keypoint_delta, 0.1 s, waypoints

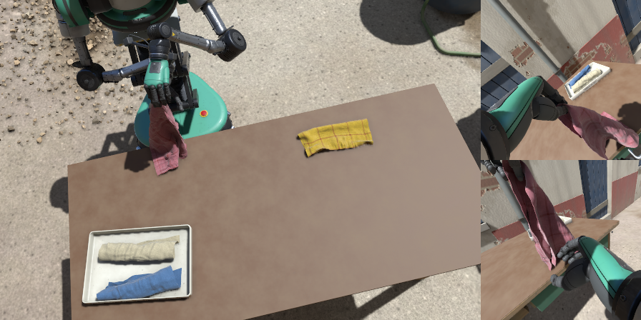R -341 1260 793, 52 54 -67, -70 -17 -69, 40, tips 15 19 125, 21 75 125, 4 74 125, -13 75 121, -28 76 109. L -349 1059 706, -3 91 -41, 8 41 91, 0, tips 15 -38 126, 20 -52 126, 4 -51 126, -13 -46 122, -27 -49 109. Base. Camera 2154, -6 91 42, 100 7 0

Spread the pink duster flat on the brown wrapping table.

R502503489498498497504500503t500501500l500500500 L501500501498500498498500498t502481493i499511496m500504498l500500500 B500500500
